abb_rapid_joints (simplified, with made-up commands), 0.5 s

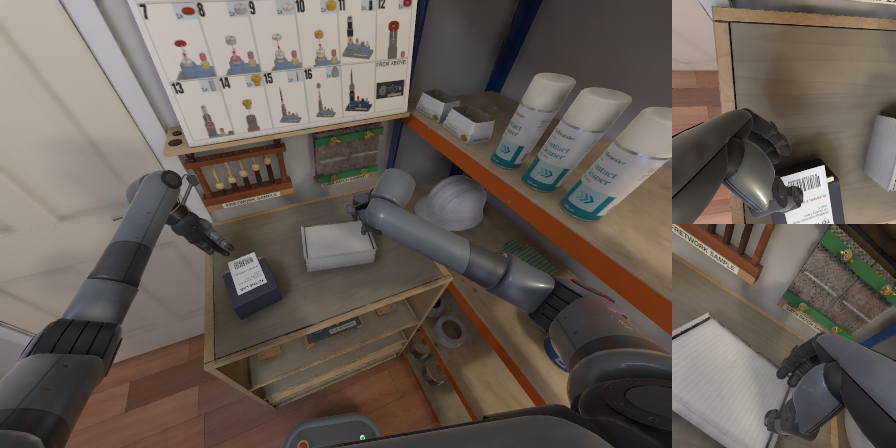R joints 32 46 -42 111 31 -74 51, 597 -140 142, -4 4 -100, 99 10 -4, 40, tips 17 18 124, 26 75 124, 6 75 125, -13 40 67. L joints 37 33 -11 69 67 -107 64, 579 248 115, -51 -75 -42, -38 -24 89, 40, tips 16 -18 123, 26 -75 125, 6 -75 125, -13 -40 67. Torso joints 779. Base. Head -7 47. Camera 130 -9 653, 68 -8 -73, -12 -99 0
T_ROB_R: MoveAbsJ [32.3,45.9,-42.3,110.9,31.2,-73.8,50.9], v10, fine, tool0;
T_ROB_R: g_MoveTo 40.2;
T_ROB_R: Set_thumb [16.9,18.5,123.7];
T_ROB_R: Set_index [26.1,75.0,124.5];
T_ROB_R: Set_middle [5.6,75.3,124.7];
T_ROB_R: Set_ring [-13.1,39.7,66.9];
T_ROB_L: MoveAbsJ [36.7,33.4,-10.7,69.1,67.2,-106.7,64.5], v10, fine, tool0;
T_ROB_L: g_MoveTo 40.3;
T_ROB_L: Set_thumb [16.4,-18.3,123.4];
T_ROB_L: Set_index [26.1,-74.8,124.5];
T_ROB_L: Set_middle [5.6,-75.2,124.8];
T_ROB_L: Set_ring [-13.1,-40.2,66.5];
Set_torso [778.8];
Set_base [0.0,0.0,0.0];
Set_head [-6.9,46.9];

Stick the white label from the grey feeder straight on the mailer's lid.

T_ROB_R: MoveAbsJ [33.8,44.8,-42.7,108.0,31.0,-72.2,49.9], v30, fine, tool0;
T_ROB_R: g_MoveTo 40.7;
T_ROB_R: Set_thumb [16.8,19.4,123.7];
T_ROB_R: Set_index [26.2,75.4,124.7];
T_ROB_R: Set_ring [-13.1,39.6,66.9];
T_ROB_L: MoveAbsJ [36.9,33.3,-10.8,68.7,67.2,-106.6,64.3], v10, fine, tool0;
T_ROB_L: g_MoveTo 40.1;
T_ROB_L: Set_thumb [16.5,-18.4,123.4];
T_ROB_L: Set_index [26.5,-74.6,124.5];
T_ROB_L: Set_middle [5.6,-75.9,124.6];
T_ROB_L: Set_ring [-13.2,-40.2,66.1];
